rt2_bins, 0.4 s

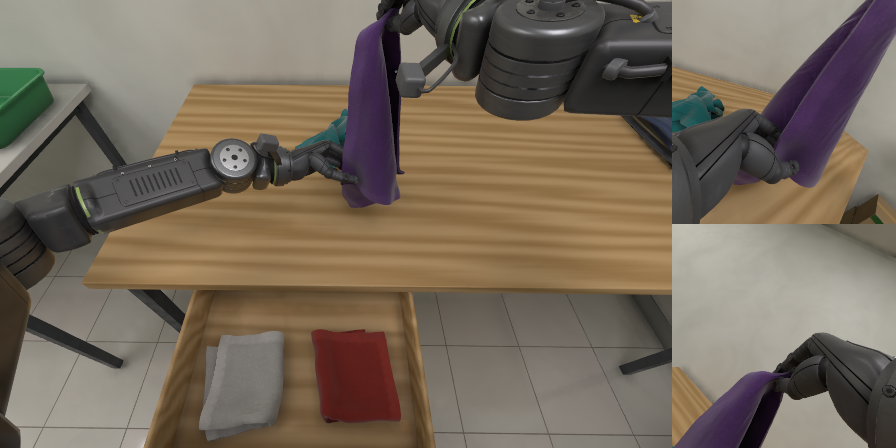R 552 -62 1182, 73 29 -61, 57 23 79, 0, tips 10 33 104, 19 43 106, 3 41 106, -11 38 102, -23 40 92. L 527 -34 953, -32 -89 -31, -94 34 0, 11, tips 13 -25 104, 17 -50 105, 3 -48 105, -10 -46 103, -23 -48 92. Base. Head 0 52. Camera 129 0 1322, 61 0 -79, 0 -100 0

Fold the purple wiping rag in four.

0 128 128 128 128 128 128 255 128 128 128 128 128 128 128 128 128 128 128 128 128 128 128 128 128 128 128 128 128 253 128 124 128 128 133 128 128 133 128 128 132 128 128 132 128 128 128 128 128 128
